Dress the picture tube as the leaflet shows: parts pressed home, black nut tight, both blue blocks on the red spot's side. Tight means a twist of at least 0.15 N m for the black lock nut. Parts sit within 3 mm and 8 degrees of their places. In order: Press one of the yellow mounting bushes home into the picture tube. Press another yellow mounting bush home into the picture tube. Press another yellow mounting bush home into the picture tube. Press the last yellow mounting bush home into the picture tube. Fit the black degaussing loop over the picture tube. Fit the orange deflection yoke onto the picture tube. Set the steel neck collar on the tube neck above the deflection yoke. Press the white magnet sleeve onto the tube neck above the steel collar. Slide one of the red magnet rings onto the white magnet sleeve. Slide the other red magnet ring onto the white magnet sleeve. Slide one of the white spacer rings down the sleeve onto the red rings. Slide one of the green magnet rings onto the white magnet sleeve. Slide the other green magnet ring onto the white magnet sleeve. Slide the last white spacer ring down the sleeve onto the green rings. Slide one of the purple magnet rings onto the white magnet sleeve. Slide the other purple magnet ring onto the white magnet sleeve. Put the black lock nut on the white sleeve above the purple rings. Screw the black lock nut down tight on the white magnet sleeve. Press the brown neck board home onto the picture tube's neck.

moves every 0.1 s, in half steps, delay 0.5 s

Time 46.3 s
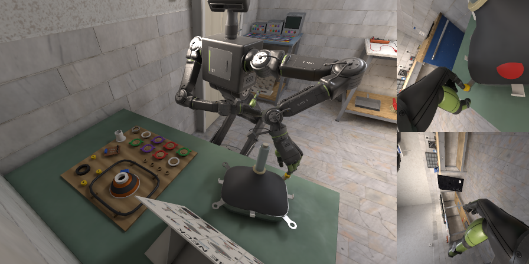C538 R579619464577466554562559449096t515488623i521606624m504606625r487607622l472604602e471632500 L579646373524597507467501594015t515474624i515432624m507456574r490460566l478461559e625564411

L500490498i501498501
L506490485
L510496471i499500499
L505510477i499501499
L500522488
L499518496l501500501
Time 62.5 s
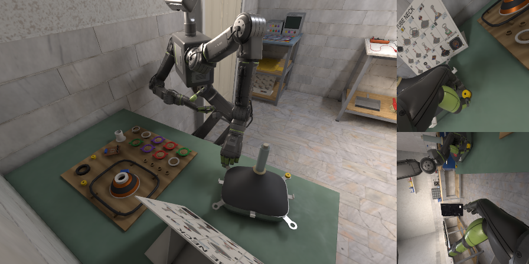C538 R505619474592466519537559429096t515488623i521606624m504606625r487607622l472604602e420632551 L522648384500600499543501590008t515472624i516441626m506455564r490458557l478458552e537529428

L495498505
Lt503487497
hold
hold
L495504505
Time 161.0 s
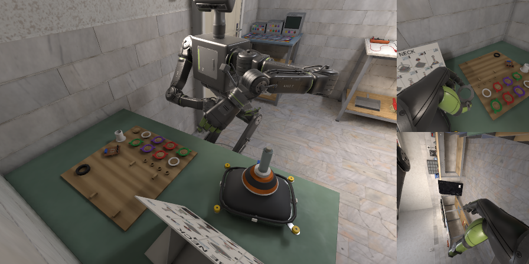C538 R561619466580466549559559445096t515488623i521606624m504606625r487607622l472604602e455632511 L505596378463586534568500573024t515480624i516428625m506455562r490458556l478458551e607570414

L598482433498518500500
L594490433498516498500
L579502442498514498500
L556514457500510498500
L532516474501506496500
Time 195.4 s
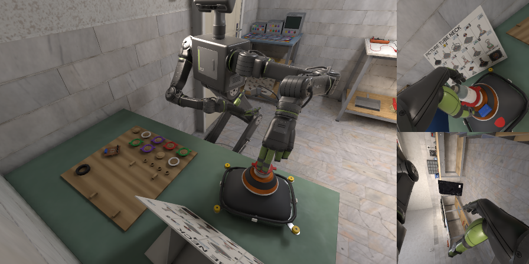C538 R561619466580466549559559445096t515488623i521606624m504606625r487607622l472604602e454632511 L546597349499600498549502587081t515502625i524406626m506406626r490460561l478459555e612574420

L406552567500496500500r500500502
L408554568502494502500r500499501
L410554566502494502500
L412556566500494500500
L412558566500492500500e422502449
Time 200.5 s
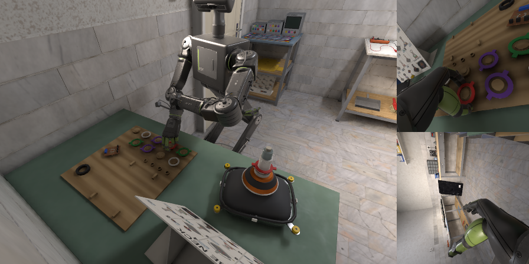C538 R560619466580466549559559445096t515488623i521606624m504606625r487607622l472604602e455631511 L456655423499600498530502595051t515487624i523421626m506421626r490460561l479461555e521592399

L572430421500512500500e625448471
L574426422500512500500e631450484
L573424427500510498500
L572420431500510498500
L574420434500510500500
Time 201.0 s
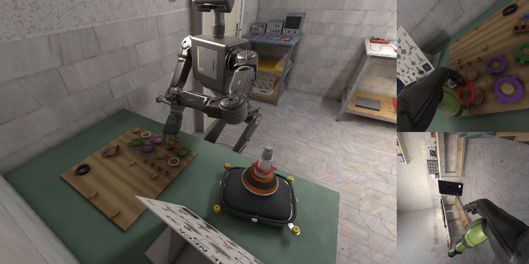C538 R560619466580466549559559445096t515488623i521606624m504606625r487607622l472604602e455631511 L462644415499600498533502594051t515487625i524422625m506422625r491459559l479460553e535583393

L578420436498510500500
L581420439498510500500
L581422439500510500500
L583422439500510500500
L587424442500510498500
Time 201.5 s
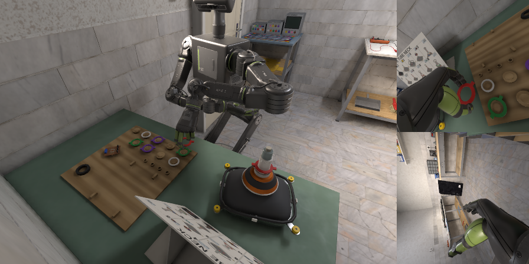C538 R560619466580466549559559445096t515488623i521606624m504606625r487607622l472604602e454631511 L484621392499600499544502590050t515487624i524421625m506422625r490458558l478459553e569572393

L589430444500512498500
L593434442498512500500
L597440441498510500500
L601450440500510498500e534512529
L602466438500512498500e525514526
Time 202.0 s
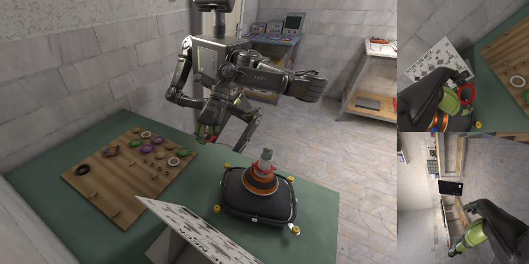C538 R561619466580466549559559445096t515488623i521606624m504606625r487607622l472604602e454631511 L505602375498600499551502586050t515487624i524421625m506422625r490458558l478459553e595570404

L595486441498512500500e519514523
L573510456498508500500
L544528472498506498500
L518522488
L502506498500500500500
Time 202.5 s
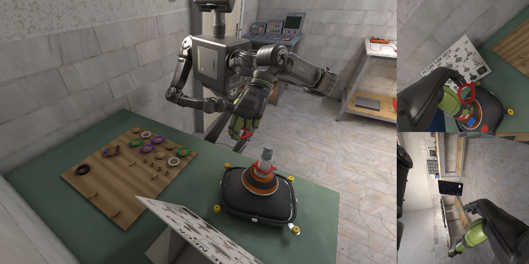C538 R561619466580466549559560445096t515488623i521606624m504606625r487607622l472604602e454632511 L532586358498600499560502580050t515487624i524421625m506422625r490458558l478459553e606573413

hold
hold
hold
hold
L498498502
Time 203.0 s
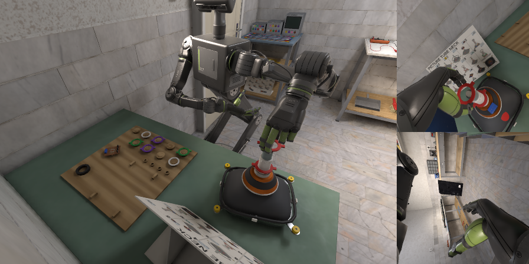C538 R561619466580466549559559445096t515488623i521606624m504606625r487607622l472604602e454632511 L546590349499600498565502576050t515487624i524421625m506422625r490458558l478459553e609575417

L496498501
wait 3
L496518501
L496538501
L498544502
L498540502
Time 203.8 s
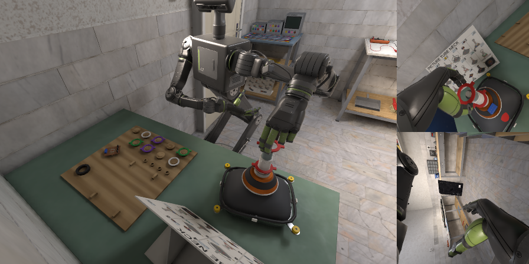C538 R561619466580466549559559445096t515488623i521606624m504606625r487607622l472604602e454632511 L546590349499600499564502577050t515487624i524421625m506422625r490458558l478459553e609575417

L498524502
hold
hold
hold
L498500502
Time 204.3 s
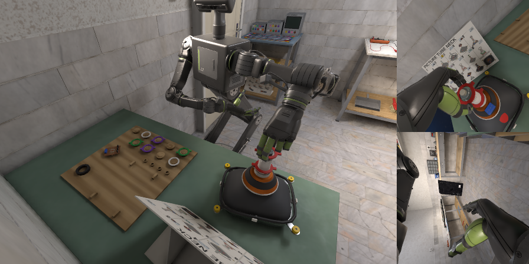C538 R561619466580466549559559445096t515488623i521606624m504606625r487607622l472604602e454632511 L546600349499600499564502577050t515487624i524421625m506422625r490458558l478459553e611575419

L500504502
L500508502
L497508504
L497504504
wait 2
L498516500
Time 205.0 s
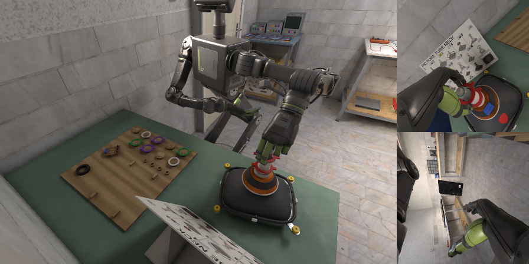C538 R561619466580466549559559445096t515488623i521606624m504606625r487607622l472604602e454632511 L546601349499600498564502577050t515487624i524421625m506422625r490458558l478459553e612575420

L500534500
L500542502e503510506
L500538502e505506507
L498520502e505502507
hold
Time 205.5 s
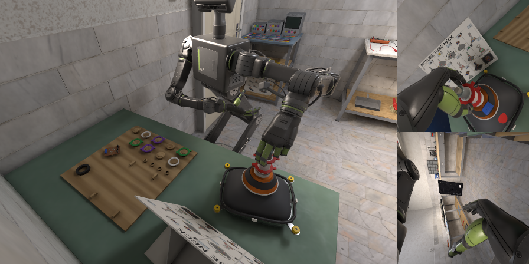C538 R561619466580466549559559445096t515488623i521606624m504606625r487607622l472604602e454632511 L546602349499600498564502577050t515487624i524421625m506422625r490458558l478459553e612575420

hold
L498498502
Lt501495500i500503500m500502500
Lt500498500i500501500m500501500
L498500502t500501500i500499500m500499500
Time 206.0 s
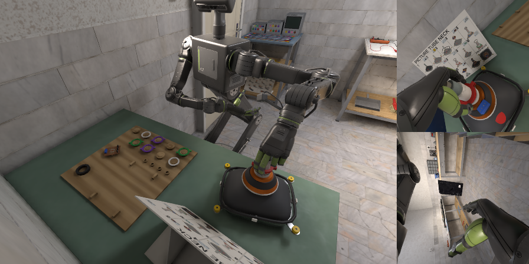C538 R561619466580466549559559445096t515488623i521606624m504606625r487607622l472604602e454632511 L546611349499600498564502577050t515487624i524421625m506422625r490458558l478459553e613576422

L498498502t500503500i500497500m500497500
L498490502t500505500i500495500m500495500
L500462502t500513500i500487500m500487500r500500502l500502502
L500432502t500509500l500501504
L493408507500504500500r500501506
L480406515500508500500l501500502
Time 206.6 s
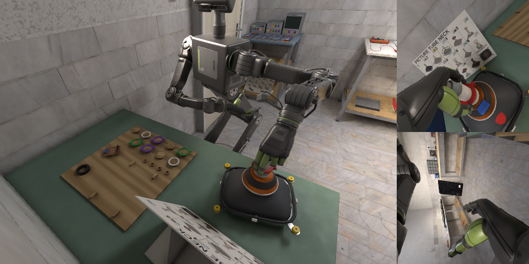C538 R561619466580466549559559445096t515488623i521606624m504606625r487607622l472604602e454632511 L546612349499600498564502577053t515488624i524420625m506421626r490458558l478459553e613576422

L444454537500520498500r500501505l501500502
L410514554500534498500r500500502
L397550560500540500500r500500502l500500502
L397560556500540500500
L397566554500540500500
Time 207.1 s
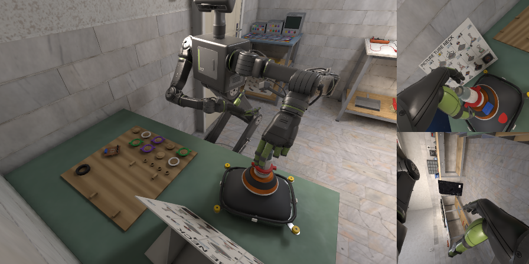C538 R561619466580466549559559445096t515488623i521606624m504606625r487607622l472604602e454632511 L545596350498600498566502575077t515499624i524407625m506407626r490459562l478460556e610575418

L400570553500542502500
L402572551500542502500l501501501
L404572551500540500500
L404572551502538500500
L404572551502538502500e428500455
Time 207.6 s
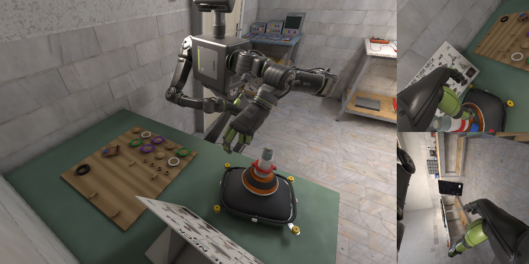C538 R561619466580466549559559445096t515488623i521606624m504606625r487607622l472604602e454632511 L518605365499600499588502547077t515499624i524407625m506407626r490460566l478460559e604573412

Re504496501 L404572553500538502500e419500456
L406570553498538502500
L407566556498536502500
L411562556500534500500
L431550547500526500500e422520483
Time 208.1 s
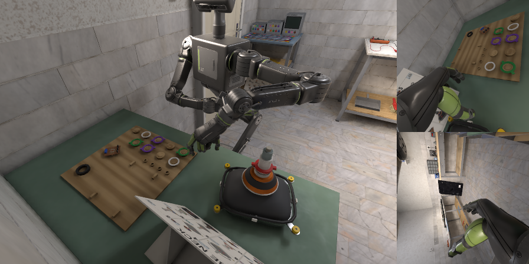C538 R561619466580466549559559445096t515488623i521606624m504606625r487607622l472604602e455631511 L491626379498600500599502510077t515499624i524407625m506407626r490460566l479461560e588572400

L453534534500516502500e449510491
L477516519500508502500
hold
hold
hold
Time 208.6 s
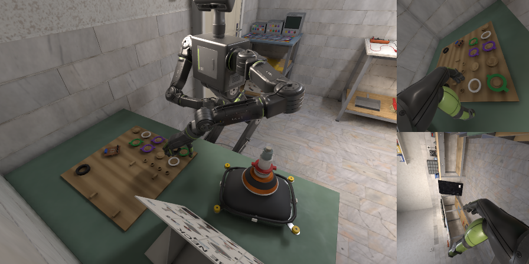C538 R560619466580466549559559445096t515488623i521606624m504606625r487607622l472604602e455631511 L468643392499600501598501480077t515499624i524407625m506407626r490460566l479461560e563577392

hold
hold
L500506500t500495500i500506500m500505500
L498514498
L498516498t500495500i500505500m500505500
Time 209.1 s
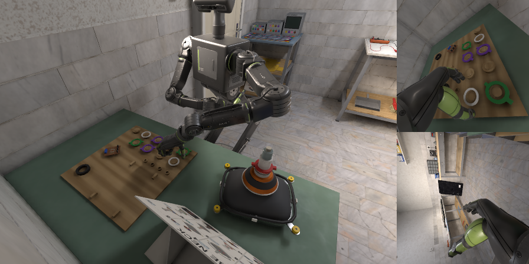C538 R561619466580466549559559445096t515488623i521606624m504606625r487607622l472604602e455632511 L464646395498600501597502475077t515499624i524407625m506407626r490460566l479461560e559577391

L498516500t500495500i500505500m500505500
L500516502t500498500i500502500m500501500
L502518502t500494500i500504500m500503499r500500498l500499498
L502516502t500498500i500501500r500500499l500499500
L500516502t500494500i500504500m500504500r500500498l500500499
Lt500501500i500499500m500500501r500500501l500500501
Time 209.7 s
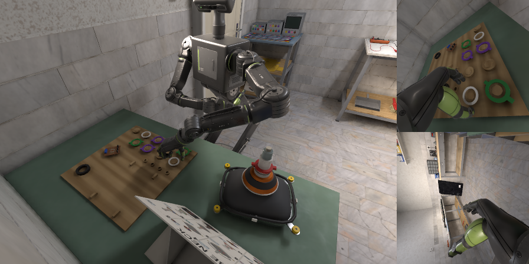C538 R560619466580466549559559445096t515488623i521606624m504606625r487607622l472604602e454632511 L464650394498600501597502475066t515494624i524413625m506413626r490460566l479461560e558579391

Lt500501500i500499500
Lm500499500
hold
L502498502
hold
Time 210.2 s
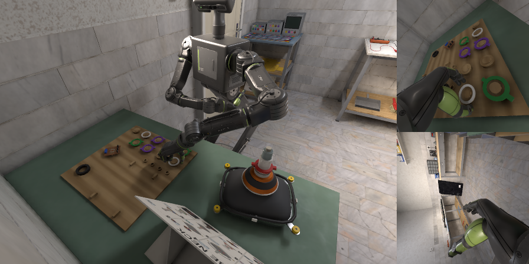C538 R560619466580466549559559445096t515488623i521606624m504606625r487607622l472604602e454632511 L464655394498600501597502475055t515488624i524418625m506417625r490460565l478461559e557581391

hold
L502498502
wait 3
L501498504t500495500i500505500m500505500
hold
Lt500495500i500505500m500505500
Lt500496500i500505500m500505500
Lt500496500i500505500m500505500
Lt500501500i499500500m500505500
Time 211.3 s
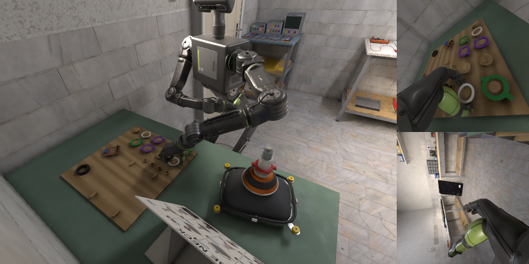C538 R560619466580466549559559445096t515488623i521606624m504606625r487607622l472604602e454632511 L464655394498600501597502475058t515490624i524417625m506416625r490460566l478461559e558581391

Lt500496500i500501500m500501500r500500499
Lt500492499i500502500m500501499r500500497l501500498
hold
Lt500492499i499504500m500504499r500500497l501500497
Lt501494499i499505499r500500497
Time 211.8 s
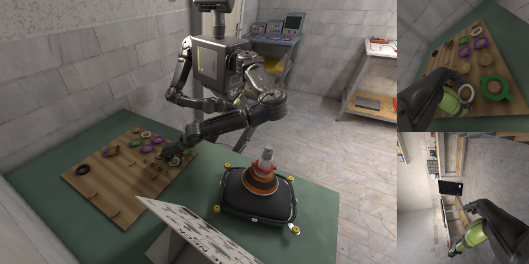C538 R560619466580466549559559445096t515488623i521606624m504606625r487607622l472604602e454632511 L464655394498600501597502475047t515486625i524423625m506424626r490460566l478461559e558581391

Lm500505499r500500497l500500498
Lr500500497l500500498
L502482502
L508456501500498500500i500503500m500503500r500499498l500499498
L530434488500490500500
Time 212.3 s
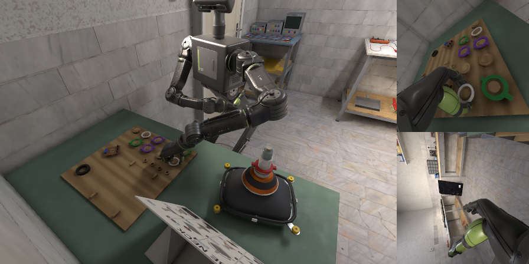C538 R560619466580466549559559445096t515488623i521606624m504606625r487607622l472604602e454632511 L464655394498600501597502475046t515484624i524423626m506423625r490460563l479460557e558581391

L561428470500476500500
L583426457500466500500
L587426454500460500500
L585424453500456498500
L581420455500456498500
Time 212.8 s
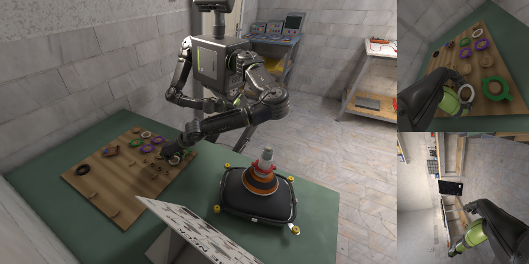C538 R560619466580466549559559445096t515488623i521606624m504606625r487607622l472604602e454632511 L467647393498600501598502478046t515485624i524424625m506424626r490459559l478460553e563578392

L577416454500454498500
L577414454498452500500t500493500m500503499r500499499
L577414456498450500500
L577414456500448498500
L579416457500448498500
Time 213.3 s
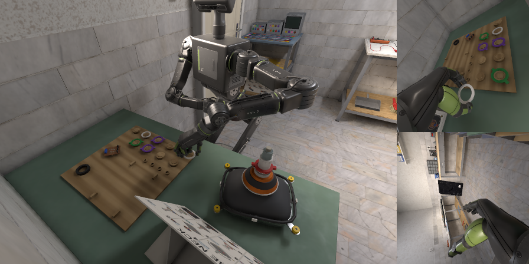C538 R561619466580466549559560445096t515488623i521606624m504606625r487607622l472604602e454632511 L488629381498600500599502512046t515485624i524424625m506424626r490459559l478459553e588573400

L581418455500446498500
L585422453500446498500
L589430454500446498500
Re502498498 L595444455500446500500e512510512
L599462455500450500500
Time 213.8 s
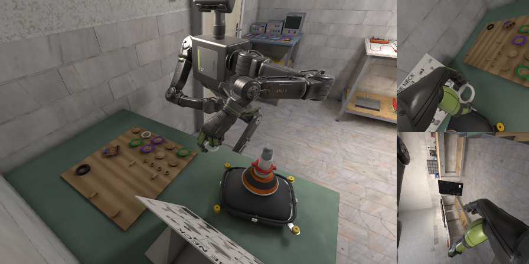C538 R561619466580466549559559445096t515488623i521606624m504606625r487607622l472604602e454632511 L512603367498600499580503560046t515485625i524424625m506424626r490458558l478459553e601572409

L586486460500458498500
L558512472500472498500
L531518484500486498500
L511510493
L500502500
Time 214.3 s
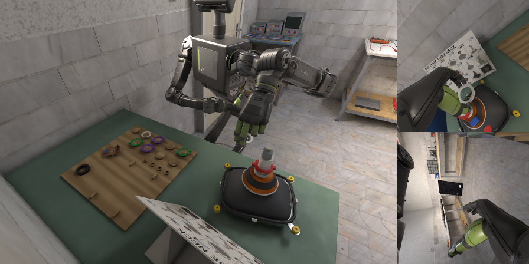C538 R561619466580466549559559445096t515488623i521606624m504606625r487607622l472604602e454632511 L538587354498600498540502591046t515485625i524424625m506424626r490458558l478459553e606574413

hold
L498498502498500500500
hold
hold
hold
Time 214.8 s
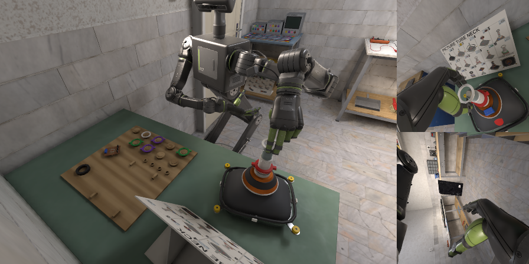C538 R561619466580466549559559445096t515488623i521606624m504606625r487607622l472604602e454632511 L547590349499600499527502596046t515485625i524424625m506424626r490458558l478459553e608575415

hold
L494496501
hold
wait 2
L497518504
L495538503
